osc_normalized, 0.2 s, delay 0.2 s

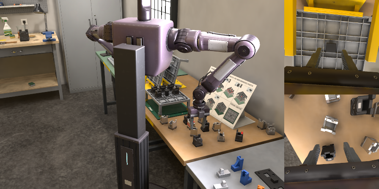R 95 -312 89, -1 0 -100, 64 -76 0, 59. L 628 303 185, 66 -57 -49, 65 76 0, 50. Base. Camera -1256 -723 906, 79 45 -41, 49 -87 -2

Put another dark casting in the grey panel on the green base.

[-0.074, -0.029, -0.015, -0.001, 0.001, 0.053, -0.08, 0.000, 0.000, 0.000, 0.000, 0.000, 0.000, 0.10, 0.000, 0.000, 0.000]
